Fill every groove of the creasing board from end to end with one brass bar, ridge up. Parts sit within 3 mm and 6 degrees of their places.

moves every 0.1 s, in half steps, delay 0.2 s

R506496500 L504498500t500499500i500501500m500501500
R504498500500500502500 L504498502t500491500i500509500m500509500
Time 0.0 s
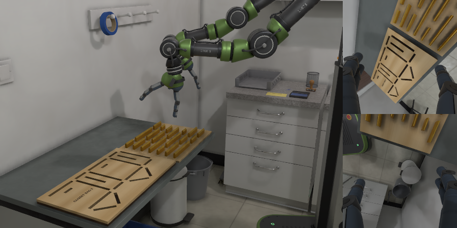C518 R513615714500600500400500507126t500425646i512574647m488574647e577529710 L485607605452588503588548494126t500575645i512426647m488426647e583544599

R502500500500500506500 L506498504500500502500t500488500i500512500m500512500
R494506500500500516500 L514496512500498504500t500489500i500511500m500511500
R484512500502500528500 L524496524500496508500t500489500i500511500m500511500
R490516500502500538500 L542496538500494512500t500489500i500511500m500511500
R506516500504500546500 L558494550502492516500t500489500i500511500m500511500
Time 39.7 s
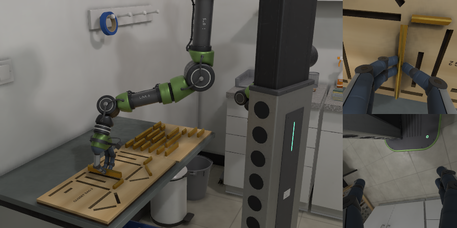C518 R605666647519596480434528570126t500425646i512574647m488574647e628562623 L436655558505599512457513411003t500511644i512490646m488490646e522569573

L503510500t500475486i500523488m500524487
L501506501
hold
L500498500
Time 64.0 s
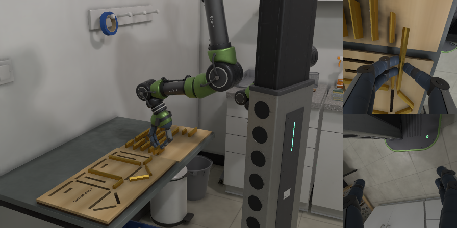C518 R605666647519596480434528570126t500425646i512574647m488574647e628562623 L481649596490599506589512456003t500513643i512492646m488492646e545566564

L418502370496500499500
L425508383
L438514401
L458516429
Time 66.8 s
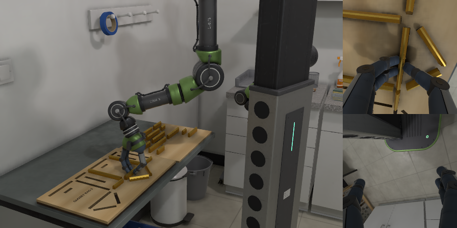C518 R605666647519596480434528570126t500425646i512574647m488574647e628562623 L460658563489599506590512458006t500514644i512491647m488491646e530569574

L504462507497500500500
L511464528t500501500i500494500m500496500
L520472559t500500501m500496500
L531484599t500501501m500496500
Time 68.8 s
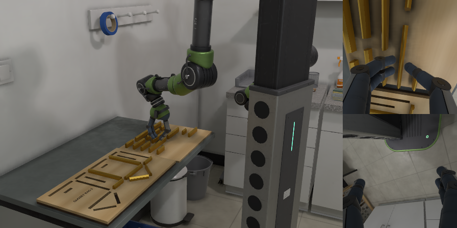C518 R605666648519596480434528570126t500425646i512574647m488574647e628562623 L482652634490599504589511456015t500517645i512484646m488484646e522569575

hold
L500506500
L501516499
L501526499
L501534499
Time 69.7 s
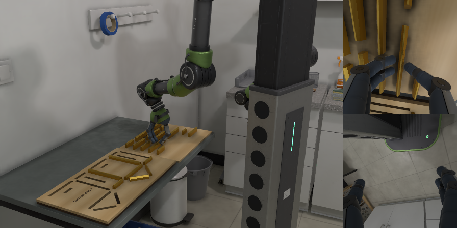C518 R605666648519596480434528570126t500425646i512574647m488574647e628562623 L482658634490599505589511456012t500515644i512486646m488486646e521569577

Lt500504502i500498501m500502501
Lm500504500
Lm500505500
Lt500494497i500506498m500504498
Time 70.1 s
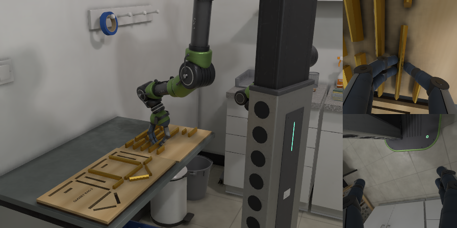C518 R605666648519596480434528570126t500425646i512574647m488574647e628562623 L482659634490599505589511456011t500516646i512487647m488489647e521569577

L501496499t500482492i500515494m500512494
L501488499t500473486i500522490m500519490
L500470497t500473485i500521490m500521489
L500446497
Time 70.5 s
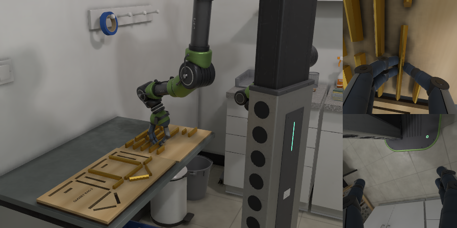C518 R605666648519596480434528570126t500425646i512574647m488574647e628562623 L482659634490599505589511456004t500512644i512491645m488491646e521569577

L493438484501508501500t500475486m500522489
L480446463501518504500m500522488
L463464432504532507500i500521489
L445482400506546508500
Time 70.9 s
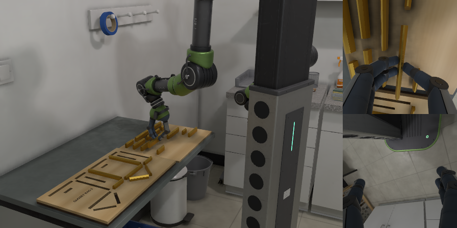C518 R605666648519596480434528570126t500425646i512574647m488574647e628562623 L480651632490599506587512453003t500512644i512491645m488491646e523569574

L431492380503558506500
L424496364497564500500
L420496360493568496500
L420498357490568496500
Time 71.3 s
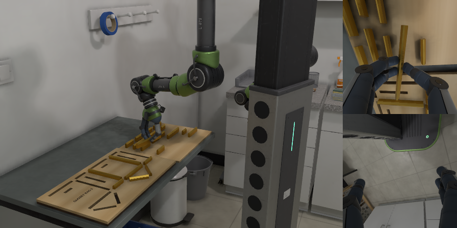C518 R605666648519596480434528570126t500425646i512574647m488574647e628562623 L470649615489599512570516431003t500512644i512491645m488491646e529569569

L420498357492568497500
L420498357493568499500
L420498357494570500500
L420498357496570501500
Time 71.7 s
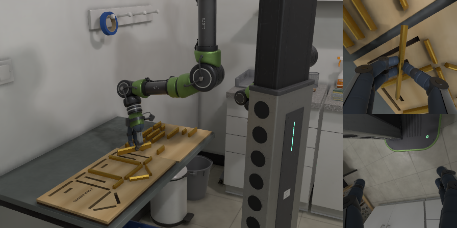C518 R605666648519596480434528570126t500425646i512574647m488574647e628562623 L457649593496599512541512409003t500512644i512491645m488491646e529569571

L418498356497570503500
L418498356497570503500
L418498356497570503500
L418498359497568503500
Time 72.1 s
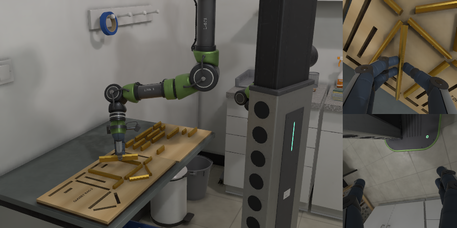C518 R605666647519596480434528570126t500425646i512574647m488574647e628562623 L444649570501599512503512401003t500512644i512491645m488491646e526569573

L425502368497564503500
L435510384496556504500
L449512409496544504500
L466512441497528503500
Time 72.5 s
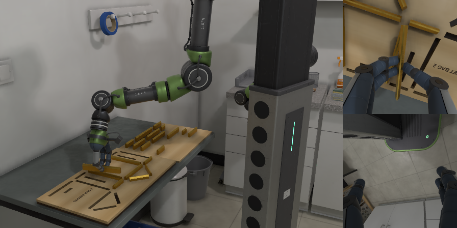C518 R605666647519596480434528570126t500425646i512574647m488574647e628562623 L432650549505599511468512406003t500512644i512491645m488491646e517569572

L480508466499516501500
hold
hold
hold
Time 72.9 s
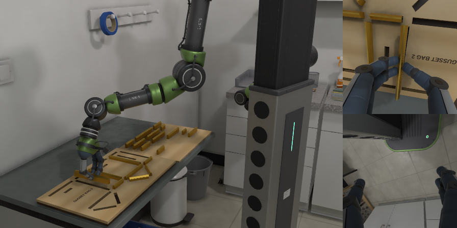C518 R605666647519596480434528570126t500425646i512574647m488574647e628562623 L428652541505599510457511411003t500512644i512491645m488491646e513568571

Lt500476487i500522488
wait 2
L501504501
L503510503501502501500
L503516503
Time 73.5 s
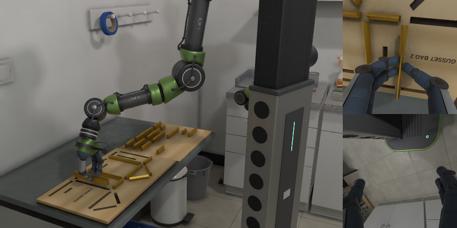C518 R605666647519596480434528570126t500425646i512574647m488574647e628562623 L428652541505599510456511411003t500512644i512491645m488491646e513568571

L503518503503502500500
L501518501
L500516500
L503514500
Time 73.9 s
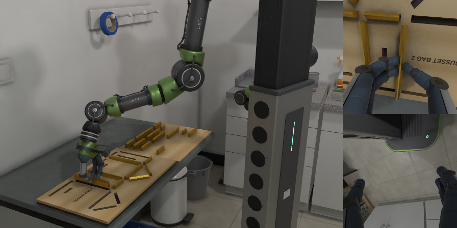C518 R605666647519596480434528570126t500425646i512574647m488574647e628562623 L428655542505599511455512411003t500512644i512491645m488491646e512568571

L503510500
hold
hold
hold
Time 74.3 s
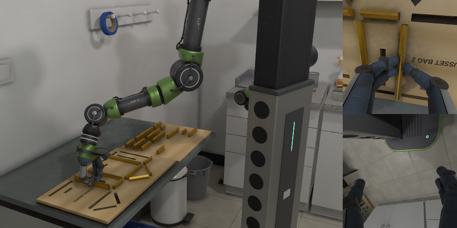C518 R605666647519596480434528570126t500425646i512574647m488574647e628562623 L428658542505599511455512411003t500512644i512491645m488491646e511568570

hold
hold
Lt500487495i500512495m500511495
Lt500499500i500501500m500501500
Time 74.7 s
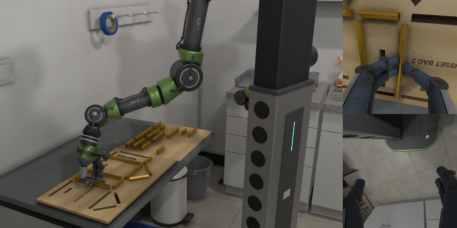C518 R605666647519596480434528570126t500425646i512574647m488574647e628562623 L428658542505599511455512411003t500512644i512491645m488491646e511568570

L500492500t500501500i500499500m500499500
L501486501t500502500i500498500m500498500
L501472501t500501499
L506462506500496500500i500497500m500496500
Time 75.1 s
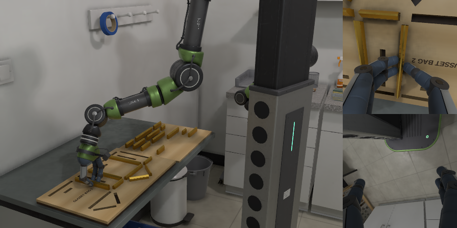C518 R605666647519596480434528570126t500425646i512574647m488574647e628562623 L428657542505599511455512411007t500514644i512490646m488490646e511568570

L516462527500488500500t500501500i500496500m500496500
L527470552500478500500t500502501m500496500
L544484589500464500500i500497501
L558492617500452500500
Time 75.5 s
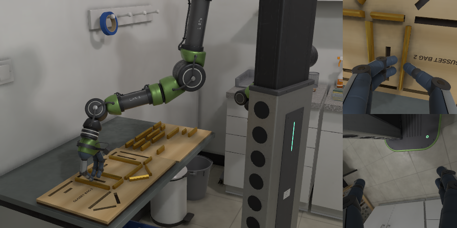C518 R605666647519596480434528570126t500425646i512574647m488574647e628562623 L429651545504599511460512409012t500515644i512486646m488486646e515569572

L566496637499446499500t500501501
L571498644499442499500
L572500649500440500500
L573500650500438500500
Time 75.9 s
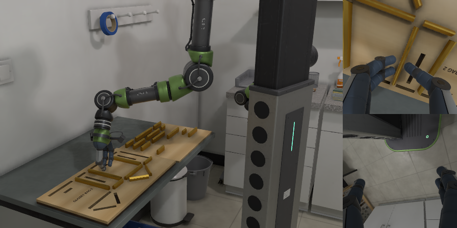C518 R605666648519596480434528570126t500425646i512574647m488574647e628562623 L439651566501599511487511402015t500517645i512484647m488485646e523569573

L573500650501438499500
L573500650501438499500
L573500650501438499500
L573500650501438499500
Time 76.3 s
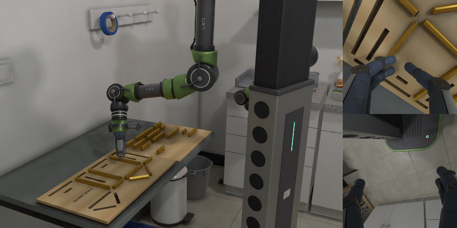C518 R605666648519596480434528570126t500425646i512574647m488574647e628562623 L450651590497599510521511403015t500517646i512484647m488485646e526569573

L575500651504438499500
L575500651506440500500
L573500653506440500500
L573498653504438499500
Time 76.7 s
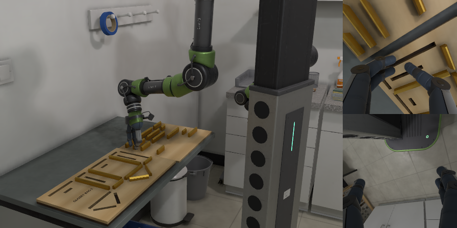C518 R605666648519596480434528570126t500425646i512574647m488574647e628562623 L461651614492599509552512415015t500517646i512484647m488485646e522569574

L572498651501438496500
L571500647501440493500
L564504632501446493500
L554506610501456496500
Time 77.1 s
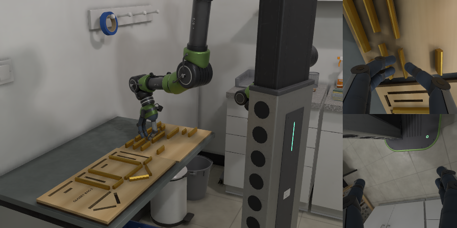C518 R605666648519596480434528570126t500425646i512574647m488574647e628562623 L472651638489599506577512437015t500517646i512484647m488485646e517568582

L538506578501468496500
L524506550503480497500
hold
hold
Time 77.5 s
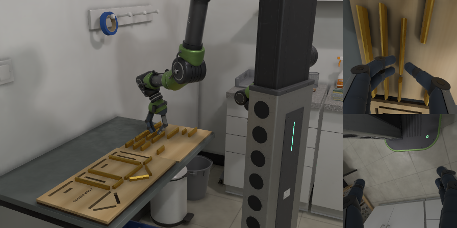C518 R605666648519596480434528570126t500425646i512574647m488574647e628562623 L479652653490599504588510454015t500517646i512484647m488485646e513567589

hold
hold
L500510500
L500520500
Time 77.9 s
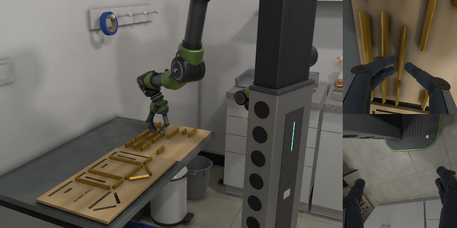C518 R605666648519596480434528570126t500425646i512574647m488574647e628562623 L480652654491599504589510456015t500517646i512484647m488485646e513567590

L500530500
L501532499m500499500
L501528499t500495499i500504499m500502500
L501522499t500496500i500504500
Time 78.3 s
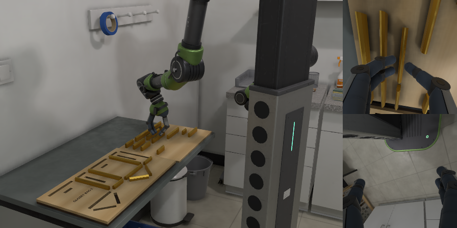C518 R605666648519596480434528570126t500425646i512574647m488574647e628562623 L480656654491599504589510456015t500517646i512484647m488484646e512567592

Lt500495500i500505500m500504500
Lt500501500i500504500m500504500
Li500505500m500504500
L501500499i500500499m500504500
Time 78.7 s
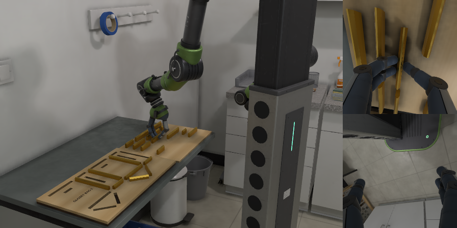C518 R605666648519596480434528570126t500425646i512574647m488574647e628562623 L480659654491599505589510456008t500513646i512488647m488487646e511566593

Li500499500m500504500
L501498499t500499500i500502500m500501500
L501492499t500488495i500511496m500508496
L501480499t500477489i500519492m500516492
L500460497t500472484i500523488m500522489
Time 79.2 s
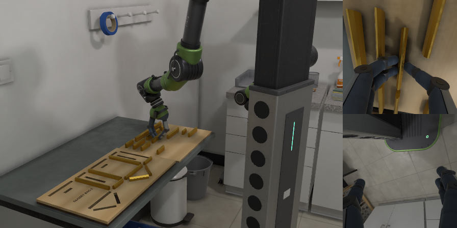C518 R605666648519596480434528570126t500425646i512574647m488574647e628562623 L480659654491599505589510456008t500515645i512490647m488490647e511566593

L500442492m500521489
L492444469i500523488
L483454438
L470472400
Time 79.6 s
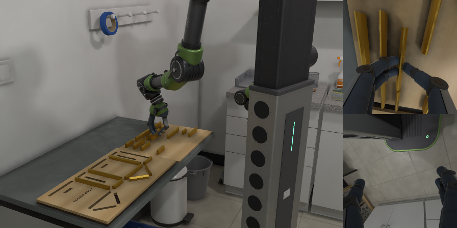C518 R605666648519596480434528570126t500425646i512574647m488574647e628562623 L480653653491599505589510456003t500512644i512491646m488491646e513567589

L461486367500500503500
L455494344503500506500
L453498334503500508500
L453498332503500508500
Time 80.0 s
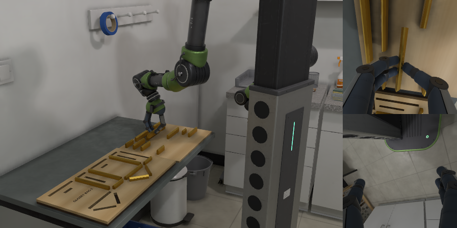C518 R605666648519596480434528570126t500425646i512574647m488574647e628562623 L475649638490599505589511456003t500512644i512491646m488491646e520569578

L452498330
L451498332
L451498332
L451500332497500500500
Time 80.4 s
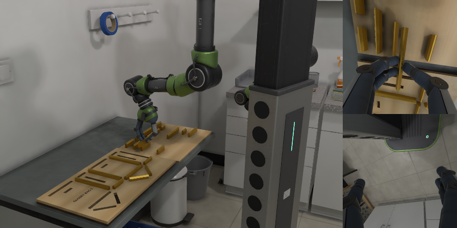C518 R605666647519596480434528570126t500425646i512574647m488574647e628562623 L467649611487599507589515456003t500512644i512491646m488491646e530569570

L449500330497500497500
L449500330494500494500
L446498330493500493500
L448498332
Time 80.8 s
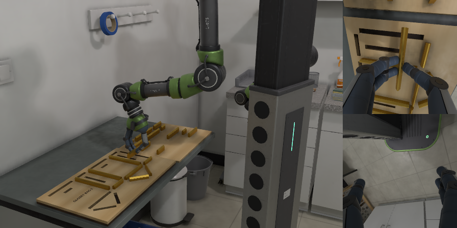C518 R605666648519596480434528570126t500425646i512574647m488574647e628562623 L458649584488599508589514456003t500512644i512491646m488491646e531569572

L446498330
L448498329
L448498329
L449498330
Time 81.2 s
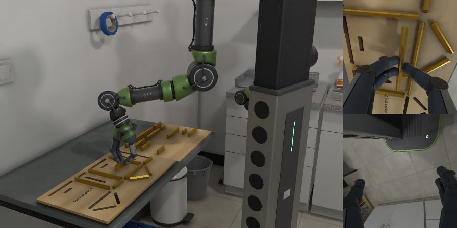C518 R605666648519596480434528570126t500425646i512574647m488574647e628562623 L450649557491599506589511456003t500512644i512491646m488491646e521569573

L451500334
L455506353
L462512377
L473514414t500475486i500524487
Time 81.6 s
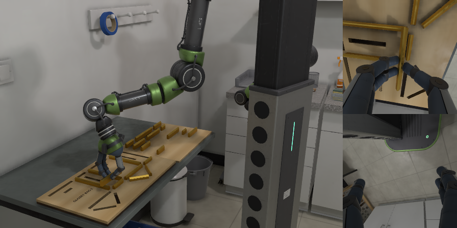C518 R605666647519596480434528570126t500425646i512574647m488574647e628562623 L442649531491599506589511456003t500512644i512491646m488491646e506567566

L484510448
L494504475
L499500490
hold
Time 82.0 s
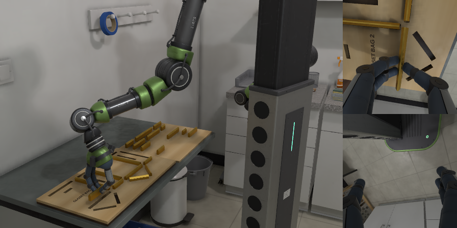C518 R605666647519596480434528570126t500425646i512574647m488574647e628562623 L438652517491599505589511456003t500512644i512491646m488491646e499565560

hold
hold
L500504500
L500510503501498501500
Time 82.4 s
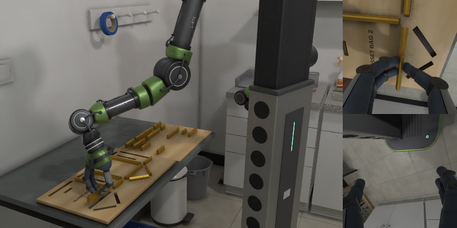C518 R605666647519596480434528570126t500425646i512574647m488574647e628562623 L437652516490599505589511456003t500512644i512491646m488491646e498565560

L500516503503498503500
L501520501
L501520501
L501518501
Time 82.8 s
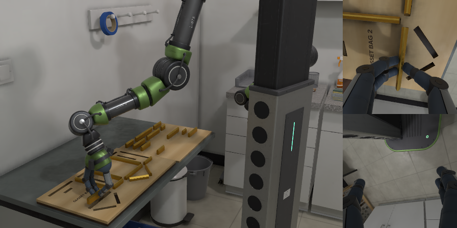C518 R605666647519596480434528570126t500425646i512574647m488574647e628562623 L437654516490599505589512457003t500512644i512491646m488491646e497564559

L501514501
L501508501
L501504501
hold
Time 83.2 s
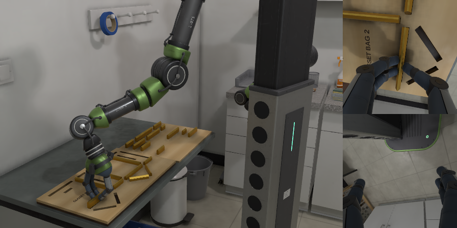C518 R605666647519596480434528570126t500425646i512574647m488574647e628562623 L437657516489599506589512457003t500512644i512492646m488491646e496564558

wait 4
Lt500481490i500519490m500516492
L503496500t500493498i500507498m500506498
L503492500t500501500i500499500m500499500
L503484500t500502500i500498500m500498500
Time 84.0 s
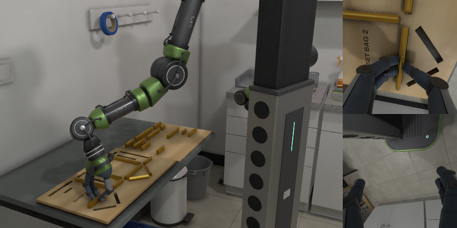C518 R605666647519596480434528570126t500425646i512574647m488574647e628562623 L437658516489599506589512457004t500512644i512491646m488491646e496564558

L503470503t500502499i500497499m500497499
L504460507m500498500
L511464531t500501500i500495500m500496500
L518472561t500501501
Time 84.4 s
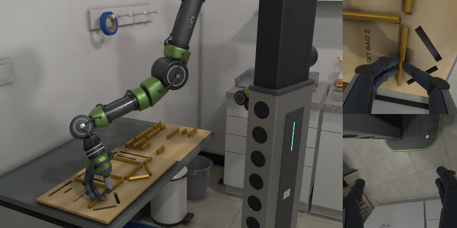C518 R605666647519596480434528570126t500425646i512574647m488574647e628562623 L437655516489599506589512457009t500515644i512489646m488489646e498564559

L528484602499500499500m500497501
L538492634t500501501i500498500
L544496657t500501501
L548498667m500499500
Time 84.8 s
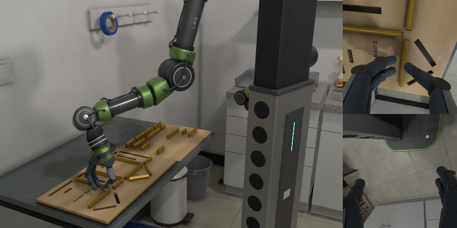C518 R605666647519596480434528570126t500425646i512574647m488574647e628562623 L440651527490599505590512457014t500516645i512485646m488485646e506567566

L549498668
L551500670
L548500670
L549500671
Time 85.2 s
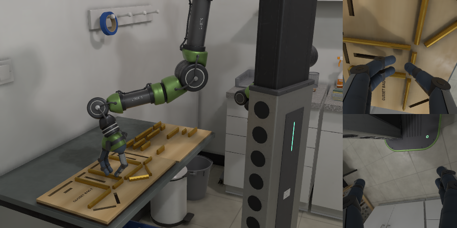C518 R605666648519596480434528570126t500425646i512574647m488574647e628562623 L447651553490599504590511457016t500517645i512484646m488484647e520569573

L548500670
L549500671503502503500
L549500671504502504500
L549500671
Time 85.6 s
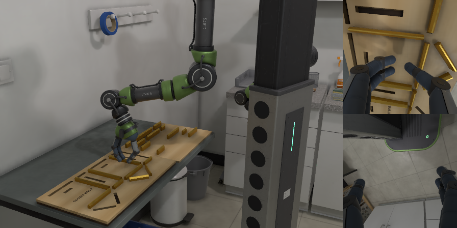C518 R605666648519596480434528570126t500425646i512574647m488574647e628562623 L454651580490599504589511457016t500517646i512484646m488484647e526569573

L548500670
L547502666503500497500
L542506647
L535508623501500493500
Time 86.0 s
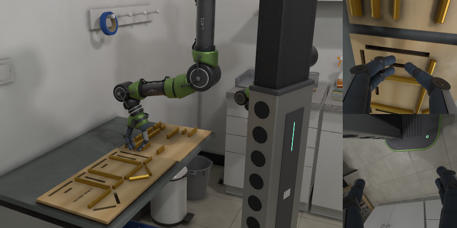C518 R605666648519596480434528570126t500425646i512574647m488574647e628562623 L462651608487599504589513456016t500517646i512484646m488484647e524569573

L525508588
L514506557
hold
hold
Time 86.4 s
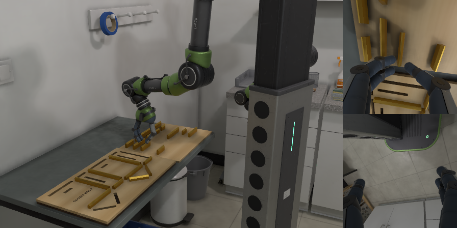C518 R605666648519596480434528570126t500425646i512574647m488574647e628562623 L467652626490599504589511456016t500517646i512484646m488484647e518569578

hold
hold
hold
L500510500
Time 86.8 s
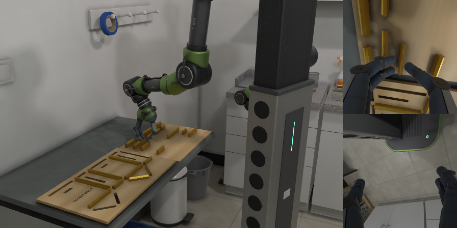C518 R605666648519596480434528570126t500425646i512574647m488574647e628562623 L468652629491599505589510456016t500517646i512484646m488484647e518569578

L500520500
L501530499
L501534499
L501528499t500495498i500503499m500504499
L501520499t500497500i500503500m500503500
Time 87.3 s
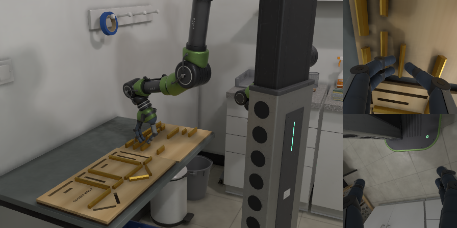C518 R605666648519596480434528570126t500425646i512574647m488574647e628562623 L468656629491599505589510456016t500517646i512484646m488484647e517569580

L501512499t500496500i500504500m500504500
Lt500502501i500503501m500504501
Li500504500m500504500
Li500505500m500505500
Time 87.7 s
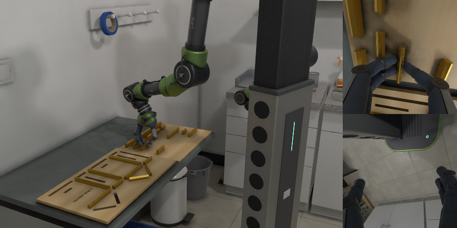C518 R605666648519596480434528570126t500425646i512574647m488574647e628562623 L468659629491599505589510456009t500514645i512487646m488487646e516568580

Li500505500m500506500
L501498499i500505500m500506500
L501492499t500492497i500504498m500505498
L501482499t500480491i500511494m500512493
